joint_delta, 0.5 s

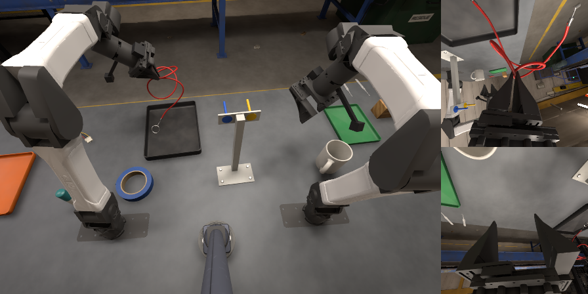R joints -4 -11 104 71 80 -34, 311 -309 167, 29 16 -94, -53 85 -2, 75. L joints 6 19 73 67 47 -88, 484 173 195, 20 -71 -68, 93 -7 35, 6. Camera -90 -4 632, 55 -3 -84, -6 -100 0

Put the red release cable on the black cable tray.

L565378762355548621494
